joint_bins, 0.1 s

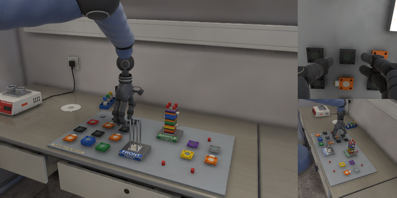R joints 109 53 -125 106 -69 5 -63, 715 -409 73, -1 -1 -100, -92 -40 1, 55, tips 0 -39 177, 15 38 178, -15 38 178. Torso joints 673. Base. Camera 77 -1228 552, 65 68 -34, 73 -68 2

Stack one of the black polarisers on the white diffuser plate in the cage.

127 128 128 127 129 127 128 93 128 128 128 128 127 128 128 127 128 128 128 128 128
